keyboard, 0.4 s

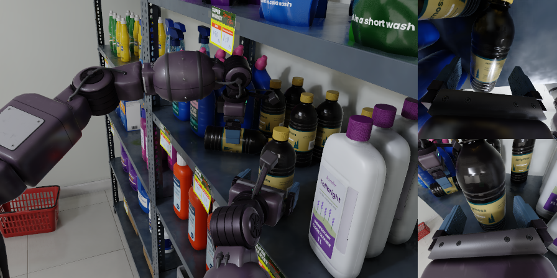R 137 409 653, 47 8 88, 88 0 -47, 94. L 85 415 961, 5 97 22, -16 23 -96, 94. Camera 492, 1 43 90, 100 -3 0

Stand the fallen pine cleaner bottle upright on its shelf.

R> a35 r10 s56 L> d2 f36 w8 x5
